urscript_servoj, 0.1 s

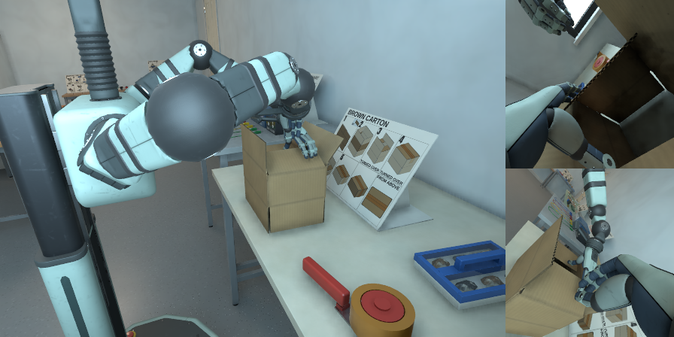R joints 139 63 59 118 31 -26 -77, 456 -140 1072, 13 29 -95, 42 85 32, 5, tips 13 31 105, 18 49 106, 3 49 105, -10 49 102. L joints 126 8 23 81 -29 -35 -60, 537 -17 964, 0 -18 -98, -8 98 -18, 81, tips 12 31 89, 18 -110 90, 4 -112 90, -11 -112 87. Torso joints 678. Base. Camera 146 -786 1282, 29 88 -38, 94 -33 -5
servoj([2.4219, 1.1080, 1.0310, 2.0567, 0.5429, -0.4584, -1.3469]) # right
rq_move(239) # right
set_thumb([0.013, 0.031, 0.105]) # right
set_index([0.018, 0.049, 0.106]) # right
set_middle([0.003, 0.049, 0.105]) # right
set_ring([-0.010, 0.049, 0.102]) # right
servoj([2.2033, 0.1393, 0.4051, 1.4194, -0.5034, -0.6074, -1.0417]) # left
rq_move(0) # left
set_thumb([0.012, 0.031, 0.089]) # left
set_index([0.018, -0.110, 0.090]) # left
set_middle([0.004, -0.112, 0.090]) # left
set_ring([-0.011, -0.112, 0.087]) # left
set_torso([0.678])
set_base([0.000, 0.000, 0.0000])

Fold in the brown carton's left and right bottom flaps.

servoj([2.5505, 1.0627, 1.0613, 2.1640, 0.7026, -0.3749, -1.1261]) # right
rq_move(238) # right
set_thumb([0.013, 0.030, 0.105]) # right
set_ring([-0.010, 0.050, 0.102]) # right
servoj([2.2129, 0.0681, 0.3865, 1.3832, -0.4485, -0.6508, -1.0128]) # left
set_thumb([0.013, 0.030, 0.090]) # left
set_middle([0.004, -0.111, 0.090]) # left
set_ring([-0.011, -0.111, 0.088]) # left
